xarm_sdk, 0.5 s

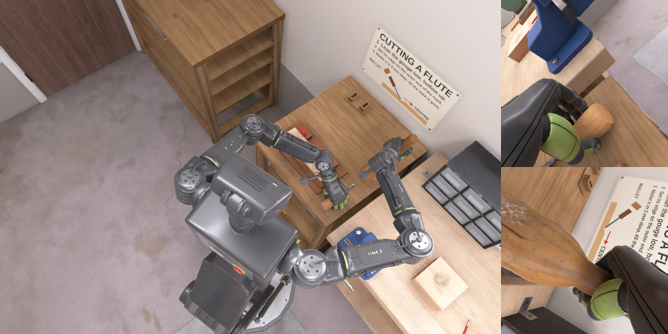R 655 -292 1024, 47 -68 -56, 74 65 -17, 0, tips 14 46 120, 22 48 125, 4 45 123, -12 47 122, -28 49 109. L 391 -158 874, 5 -3 -100, 40 92 -1, 32, tips 16 -21 125, 20 -69 126, 4 -67 125, -12 -63 122, -27 -62 109. Base. Camera -173 -203 2278, 33 26 -91, 59 -81 -2
right.set_servo_cartesian([654.6, -291.7, 1024.0, -162.8, 53.8, 145.7])
right.set_gripper_position(0)
right.move_thumb(14.4, 46.4, 120.2)
right.move_index(21.6, 48.0, 124.8)
right.move_middle(4.2, 44.6, 123.3)
right.move_ring(-12.2, 46.6, 121.9)
right.move_little(-28.0, 48.5, 109.3)
left.set_servo_cartesian([391.2, -157.8, 874.4, -179.4, 3.1, 156.5])
left.set_gripper_position(283)
left.move_thumb(16.3, -20.9, 124.6)
left.move_index(20.3, -68.6, 125.9)
left.move_middle(4.2, -67.0, 125.2)
left.move_ring(-12.3, -62.7, 121.6)
left.move_little(-27.2, -62.4, 109.3)
base.move(0.0, 0.0, 0.0)

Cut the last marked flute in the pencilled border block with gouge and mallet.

right.set_servo_cartesian([654.9, -291.0, 1027.3, -162.9, 53.4, 145.7])
right.move_thumb(24.4, 78.4, 100.1)
right.move_index(16.6, 12.0, 99.7)
right.move_middle(5.5, 34.1, 116.9)
right.move_little(-27.9, 48.5, 109.3)
left.set_servo_cartesian([386.1, -154.5, 896.5, -178.7, 2.8, 158.0])
left.set_gripper_position(150)
left.move_thumb(19.0, -60.0, 109.8)
left.move_index(20.1, -45.0, 117.7)
left.move_middle(4.4, -56.0, 121.2)
left.move_ring(-11.7, -57.3, 120.0)
left.move_little(-27.2, -62.9, 109.3)
base.move(0.1, 0.1, 0.0)
